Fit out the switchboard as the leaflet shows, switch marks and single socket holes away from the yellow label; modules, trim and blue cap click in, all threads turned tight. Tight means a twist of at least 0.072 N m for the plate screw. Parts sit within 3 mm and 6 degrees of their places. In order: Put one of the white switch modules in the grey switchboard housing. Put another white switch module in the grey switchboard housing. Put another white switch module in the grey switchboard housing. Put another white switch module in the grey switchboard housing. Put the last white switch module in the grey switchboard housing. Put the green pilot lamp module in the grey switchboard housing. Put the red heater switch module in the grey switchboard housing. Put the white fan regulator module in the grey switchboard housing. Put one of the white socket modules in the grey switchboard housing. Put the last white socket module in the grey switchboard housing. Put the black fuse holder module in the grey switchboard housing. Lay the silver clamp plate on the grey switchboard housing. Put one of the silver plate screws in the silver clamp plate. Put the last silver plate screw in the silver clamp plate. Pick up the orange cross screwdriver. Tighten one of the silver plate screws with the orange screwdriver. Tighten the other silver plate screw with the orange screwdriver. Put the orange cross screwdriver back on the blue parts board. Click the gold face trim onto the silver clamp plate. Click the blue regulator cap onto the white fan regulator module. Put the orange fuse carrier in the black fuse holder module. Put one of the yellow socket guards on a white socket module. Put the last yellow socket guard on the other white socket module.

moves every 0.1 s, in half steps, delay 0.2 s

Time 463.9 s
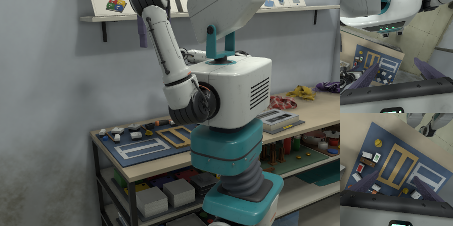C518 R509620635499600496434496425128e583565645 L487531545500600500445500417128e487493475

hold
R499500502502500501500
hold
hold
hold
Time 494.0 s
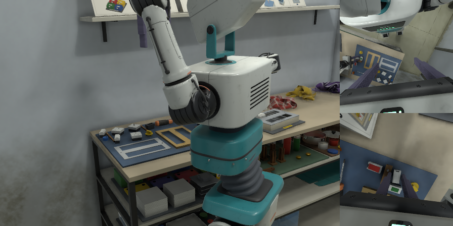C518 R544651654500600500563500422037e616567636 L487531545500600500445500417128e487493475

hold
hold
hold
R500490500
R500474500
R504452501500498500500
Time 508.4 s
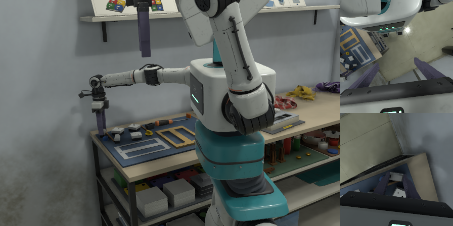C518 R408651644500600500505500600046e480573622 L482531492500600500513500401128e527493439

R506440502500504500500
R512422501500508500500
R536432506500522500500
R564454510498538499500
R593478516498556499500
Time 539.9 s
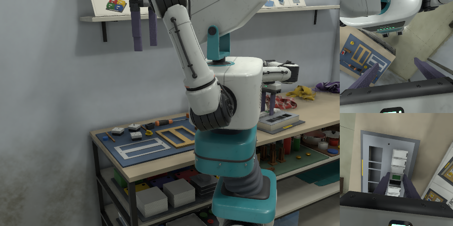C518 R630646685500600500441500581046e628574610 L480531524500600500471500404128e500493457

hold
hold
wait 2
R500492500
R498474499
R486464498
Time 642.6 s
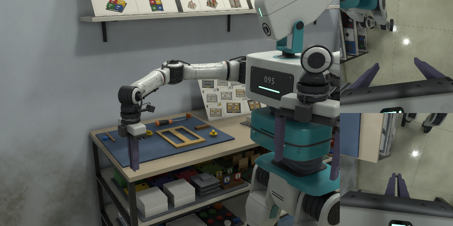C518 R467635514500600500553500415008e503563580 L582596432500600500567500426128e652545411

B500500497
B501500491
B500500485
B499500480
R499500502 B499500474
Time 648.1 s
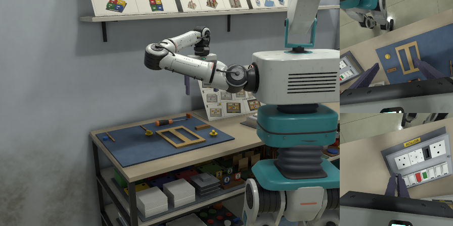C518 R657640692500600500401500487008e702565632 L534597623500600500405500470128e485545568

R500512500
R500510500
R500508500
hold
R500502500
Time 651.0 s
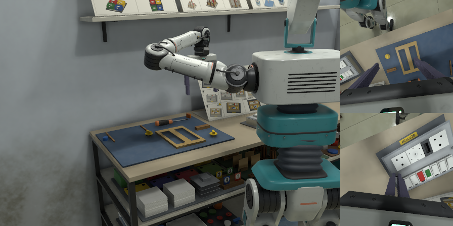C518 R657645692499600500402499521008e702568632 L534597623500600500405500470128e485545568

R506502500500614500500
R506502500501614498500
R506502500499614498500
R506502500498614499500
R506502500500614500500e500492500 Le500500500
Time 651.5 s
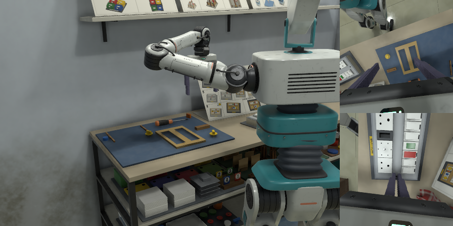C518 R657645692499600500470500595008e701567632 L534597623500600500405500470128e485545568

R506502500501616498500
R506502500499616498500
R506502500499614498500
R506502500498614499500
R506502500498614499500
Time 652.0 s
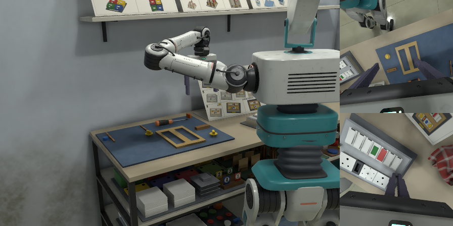C518 R657645692499600500569500572008e701566633 L534597623500600500405500470128e485545568

R506502500499614498500
R506502500499614498500
R506502500501614498500
R504502499501614498500
R504502499499614498500e498492501
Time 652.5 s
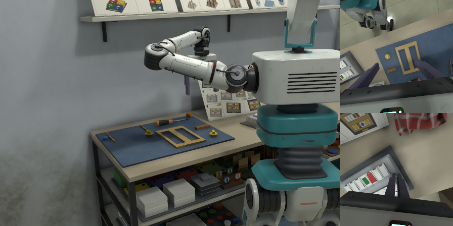C518 R657645692499600500597501475008e701566632 L534597623500600500405500470128e485545568

R504502499498614499500
R504502499498614499500
R504502499499614498500
R504502499499614498500
R504502499498606499500
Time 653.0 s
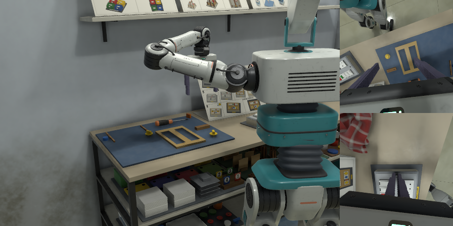C518 R657645692499600500526500403008e701565633 L534597623500600500405500470128e485544568

R504502499498568499500
hold
hold
hold
R504502499501502498510 L500516500500500500460
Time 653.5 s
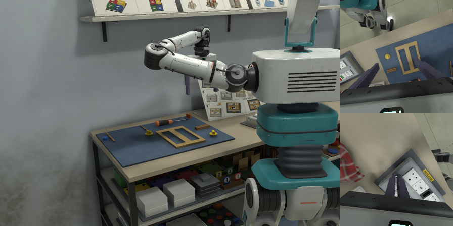C518 R657645692499600500475500403008e701565633 L534597623500600500405500470128e485544568

R504500499501502498505 L500536500500500500460
R504486499 L500564500500500500460
R507466498501498498500 L500584500500498500500
R508438492500486500500e514462494 L497596503500490500460e493544502
R516418482500472500500 L493598510502476501460e495544505
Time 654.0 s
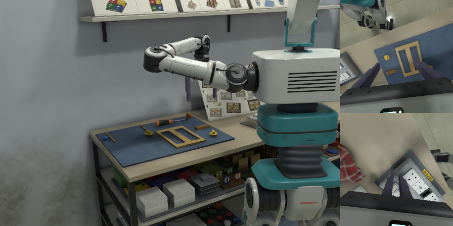C518 R658642692500600500475500403013e702563632 L534610623500600499405500469098e484549567

R530406469500450500500 L488596521502452501460e496532507
R544404456498430499500 L481590530502432501477e500524515
R553406446498416499500 L477576537502416501500
R556408441498408499500 L473554542502406499500
R559414440498404499500 L473528544502404501500
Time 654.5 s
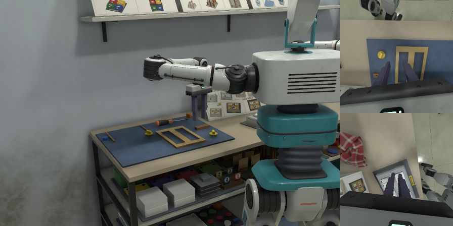C518 R667617683500600501527501404013e716550625 L530635629499600499432499427044e484557571

R559428438498404499500 L473508544502402501500
R559456440498404499500 L473500544502402501500e507490521
R558480442498406499500 L473498544502402501500e509484521
R553494446498414499500 L473500544502402501500
R547500453498426499500 L473500542500402500500
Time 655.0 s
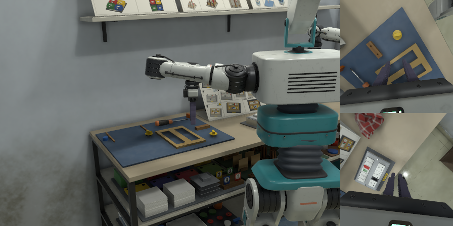C518 R682601666499600501592501461013e733547611 L522638641500600500517500401044e486556578

R532500467500448500500 L473500542500402500500
R518502480498468499500e516500482 L473500544502402501500
R508502492498484499500 L473500544502404501500
L472500542500404500500
L471500544501402502500
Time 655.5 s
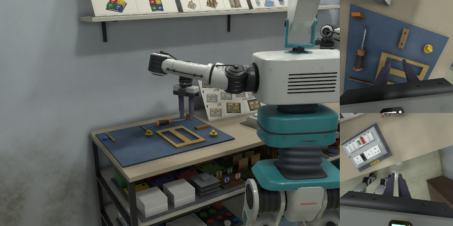C518 R690601659499600500600501504013e740549604 L515638653500600500589499455044e489554585

L473500544501402502500
L473500542502402501500
L473500542502402501500
L473500544500402500500
L473500544500404500500
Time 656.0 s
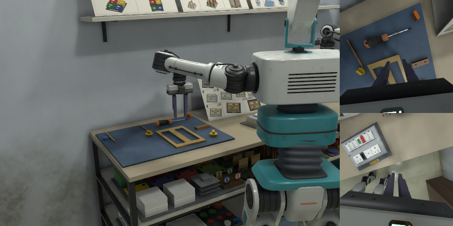C518 R690601659500600500600500504013e740549604 L508638665500600500589500545044e493554593

R500500500 L473500542501404502500
L473500542501402502500
L471500544501402502500
L472500542500404500500
L475500539500412500500
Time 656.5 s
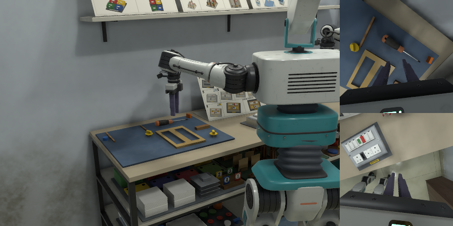C518 R690601659500600500600500504013e740549604 L501638675500600500527500596044e498555601

L480504534501424502500
L487510525501446502500
L489516516502468501500
L494514507500484500500
hold
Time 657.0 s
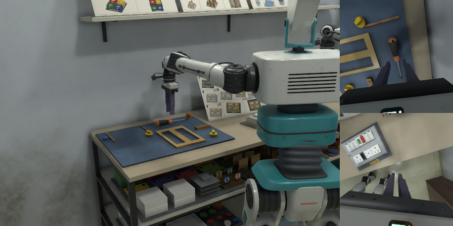C518 R690601659500600500600500504013e740549604 L495640684500600500458500591044e507560611

hold
hold
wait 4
R498500499
hold
hold
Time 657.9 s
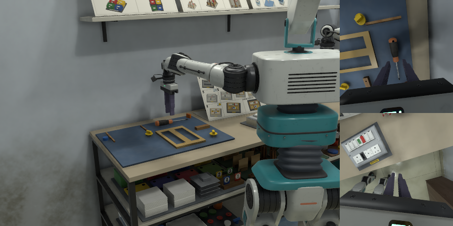C518 R690601659500600500600500504013e740549604 L495641685500600500456500590044e508560612

hold
L499516498
L495534495500498500500
L495550496
L498556499
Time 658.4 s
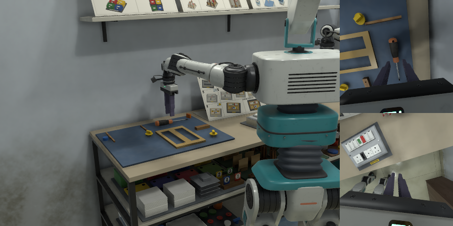C518 R690601658500600500600500504013e740549604 L495645684500600500455500590044e508562612

L502546501
L502528501
L500512500
L498504499
hold
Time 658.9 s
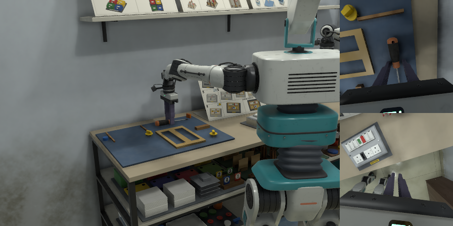C518 R690601658500600500600500504013e740549604 L495655684500600500455500589044e509567613

hold
R500500500500500500537 L500500500500500500472
hold
hold
hold
hold
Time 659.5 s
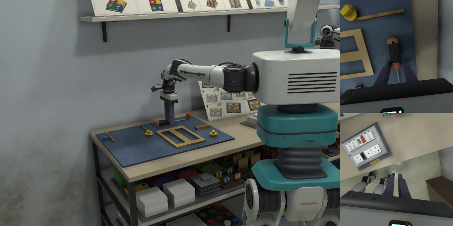C518 R690601658500600500600500504032e740549604 L494655684500600500455500589027e509567613

hold
L500496500
L500482500
Re500502500 L500462500e493472494
L502436499500502500500e492458492
L511412497501506498500
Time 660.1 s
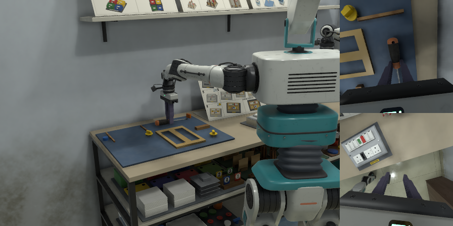C518 R690602659500600500600500504050e740549604 L494652684500600500455500589026e508565612

L529402494502522494500
L551400487503540490500
L578400481506562487500
L601404474509580484500
L614424472514590481500
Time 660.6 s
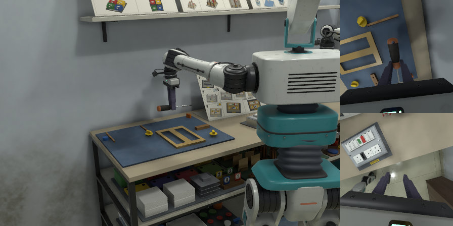C518 R690601659500600500600500504050e740549604 L501631682503600501471500596026e504553607

L618448471516592480500
L620474472520592481500e485498479
L620490472524592482500
L620498472530592483500
R498498499 L620500472534590483500
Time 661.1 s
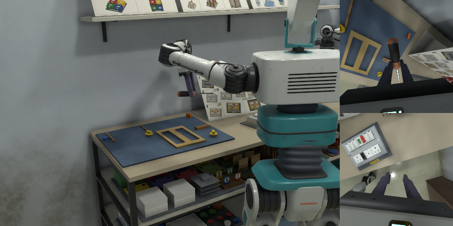C518 R690602658500600500600500504050e740550604 L534613674523597506556482581026e497548598

R486486498499500504500 L620498472536588483500
R469472500499498510500 L618498471539588486500
R440456498496494522500 L620498472543586487500e502512507
R413448498493492531500 L620498472546584486500
R390462498493490540500 L620498472549582487500
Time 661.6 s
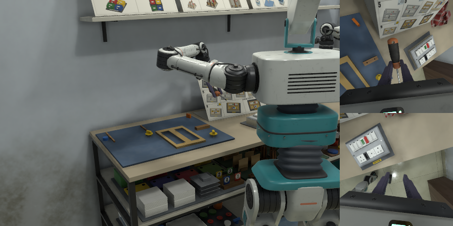C518 R685597658494600499600506505050e738548606 L566612666542590510591458504026e496552597

R374482496493490546500e483510522 L620498472554580486500
R370492497494490550500e485520523 L620496472558578487500
R372494497494490550500e485526523 L618496471557574489500
R385494496496490545500e485532523 L609496475557566491500
R403494498497492539500e489532518 L594498477550556491500
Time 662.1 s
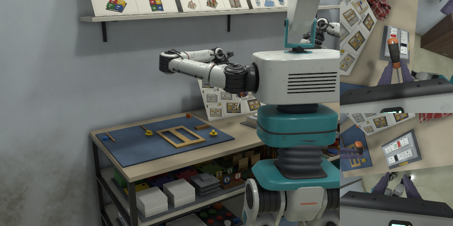C518 R653590658456589491589545513050e733551613 L598611658560579514557470424026e500558603

R430496497498496529500 L567498484537540494500
R457498498499498518500 L543498489524524496500
R479500500 L520498495511512497500
R494500500
hold
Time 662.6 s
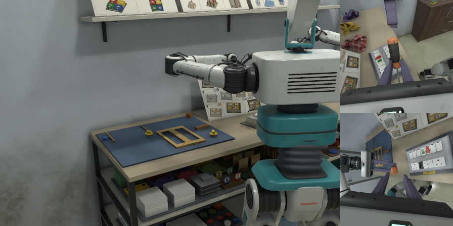C518 R634589657435575486573567516050e730556616 L617611653569571515521500402026e504561608

hold
R496506499
R490512497
R481524495
R473532494
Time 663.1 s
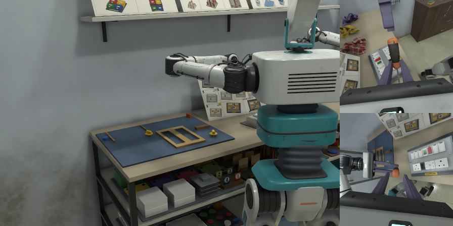C518 R633589657435574486573567516050e730557616 L617611653569571515521500402026e504561608

R465542492
R461546491
R463542492
R469536493
R476526495
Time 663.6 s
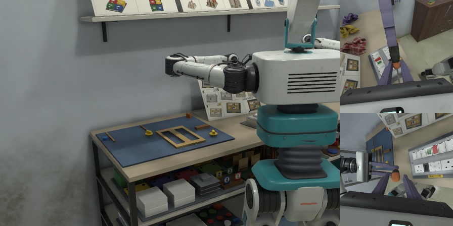C518 R624599655435575486573567516050e726561620 L617611653569571515521500402026e504561608

R487516496
R494506498
hold
hold
R500498500500500500471
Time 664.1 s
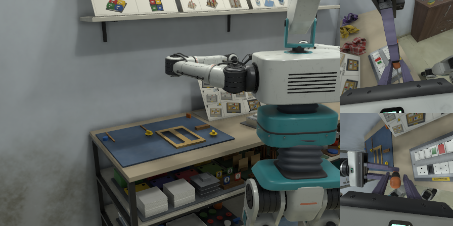C518 R620604654435574486573567516050e725562621 L617611653569571515521500402026e504561608

hold
hold
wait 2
R501502502
hold
R502502501500500500491
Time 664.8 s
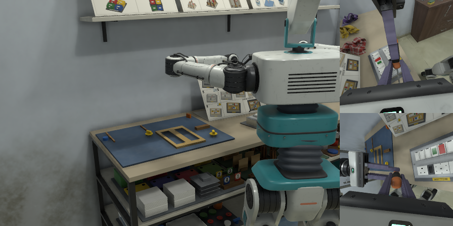C518 R619604654435574486573567516029e725562621 L617611654569571515521500402026e504561608

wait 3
L500498500500500500520
hold
hold
L498498499
hold
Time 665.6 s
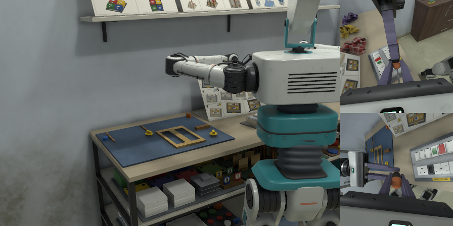C518 R620604654434574485572567516029e725562621 L617611653569571515521500402026e504561608

hold
L496498499
L490492497
L481480495
L469466493
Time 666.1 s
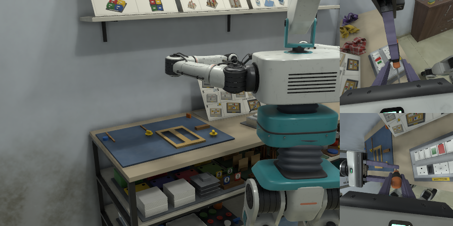C518 R620605654435574486573567516029e725562621 L616610653569571515521500402046e503561607

L457454490
L447446487
R501490502502500501500 L446446487
R505476505504498499500 L451450490
R517472515512488495500 L461466491499500502500
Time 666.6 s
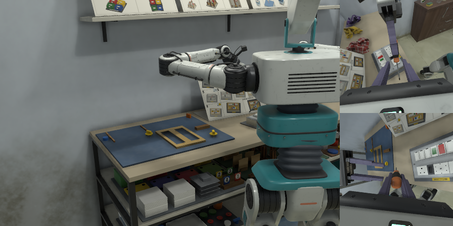C518 R620604654435574486573567516029e725562621 L604597650569571515521500402046e496558598

R534482533522474489500 L467486491498500506500
R557494556534458483500 L457500484496500513500e489482478
R576502576546442476500 L435504473495500524500e489480474
R586504585550430470500 L411506460493500531500e483484464
R591504588547424467500 L393508453492502537500
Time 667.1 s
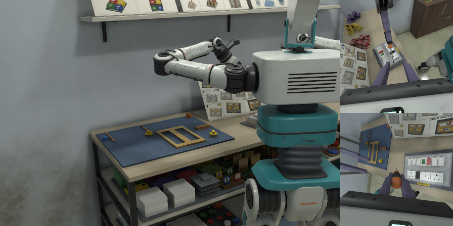C518 R632600666449585488569549554029e720557623 L591593646561578514521500402046e491555591

R593504589541422466500 L381508452491502541500
R593504591535420466500 L379506451490500543500
R590504586528420466500 L379504449490500543500
R583504580522426467500 L379504449490500543500
R567510565516440471500 L384504453491500539500
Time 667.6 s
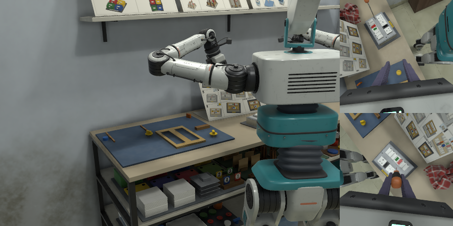C518 R657601689483598495517508598029e706551630 L559595633530595507521501402046e487553580

R546516544510460480500 L395502458492500535500e492500471
R526518524506478487500 L420504467492500529500e495496480
L448506479494500521500
R501502502501498498500 L472508490497500512500
R499500502 L489504495498500506500
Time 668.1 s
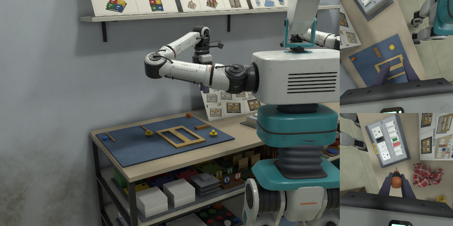C518 R668604699500600500484500599029e698550632 L536596624504600501521500402046e484554573

hold
L500500500
hold
hold
R486494490
R470490481
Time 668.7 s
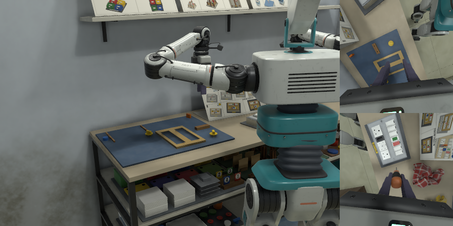C518 R668604700500600500484500599029e697550632 L534596623500600500521500402046e484554572

R456496471
R448510464
R463522475
R482526489
R497522497
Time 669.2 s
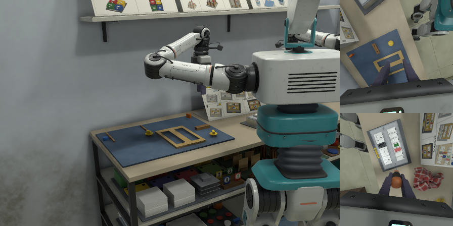C518 R658605693500600500484500599029e699551632 L534596623500600500521500402046e484554572

R500514500
R500508500
R500508500
hold
hold
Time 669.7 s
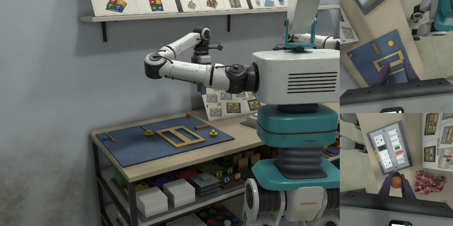C518 R657609692500600500484500599029e699552632 L534596623500600500521500402046e484554572

R500506500500550500500e503492497
R500506500500598500500
R500506500500616500500
R500504500500618500500
R500504500500618500500
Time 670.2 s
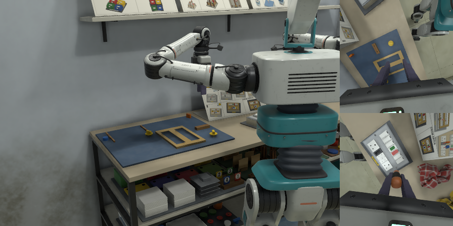C518 R657609692500600500530500595029e699551632 L534596622500600500521500402046e484554572

R500504500500618500500
R500504500500618500500
R500504500500618500500
R500504500500618500500
R500504500500618500500
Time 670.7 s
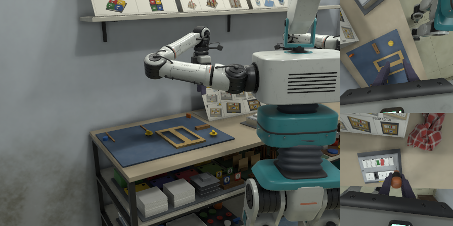C518 R657609692500600500599500515029e700550631 L534596622500600500521500402046e484554572

R500504500500618500500
R500504500500618500500
R500504500500618500500
R499504502500618500500
R501504502500618500500e499490498
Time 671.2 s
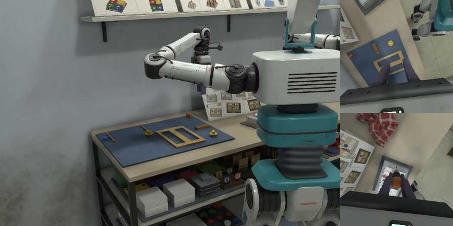C518 R657609692500600500558500418029e700549631 L534596622500600500521500402046e484554572

R502504501500610500500
R500504500500570500500
hold
R500504500500504500500
hold
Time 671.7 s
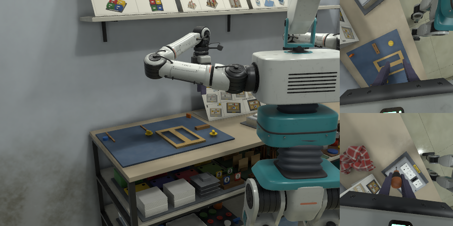C518 R657609692500600500476500403029e699547631 L534596622500600500521500402046e484554572

hold
R499496502
R499490502500492500500
R500488500500452500500
R501492498500410500500
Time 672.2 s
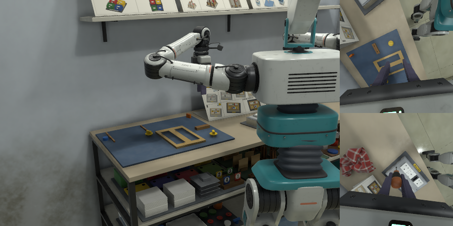C518 R657609693500600500476500403029e699547631 L534596623500600500521500402046e484554572

R500498500500390500500
R500500500502388501500
R500500500502388501500
R500498500500388500500
R500500500501386498500
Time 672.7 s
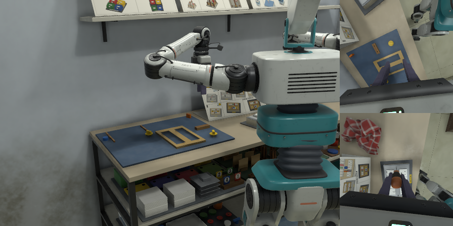C518 R657608692500600500559501419029e700548631 L534596623500600500521500402046e484554572

R500500500501386498500
R501500498500388500500
R500500500499388502500
R502500501500388500500
R500500500500386500500
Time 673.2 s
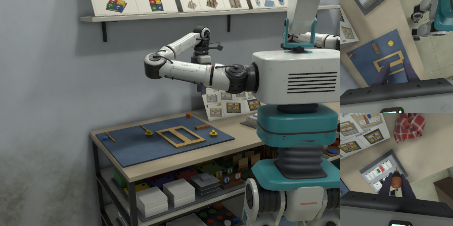C518 R657608692500600500599500513029e700550631 L534596623500600500521500402046e484554572

R500498500500386500500
R500498500500388500500
R500500500500388500500
R500500500500386500500
R500500500500386500500
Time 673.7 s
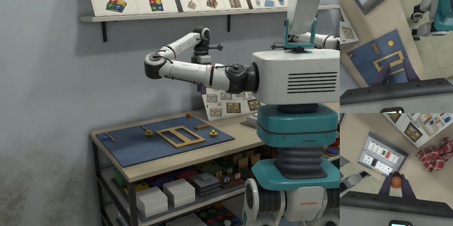C518 R657608692500600500537500593029e700551632 L534596623500600500521500402046e484554572

R500500500500388500500e501496498
R500500500500388500500
R500498500500386500500
R500500500500386500500
R500500500500388500500
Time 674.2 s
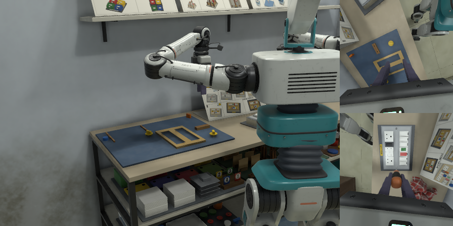C518 R657608692500600500436500577029e700552632 L534596623500600500521500402046e484554572

R500502500500388500500
R499502502501394498500
R499508502501434498500
R500512500500484500500
R501508498500544500500
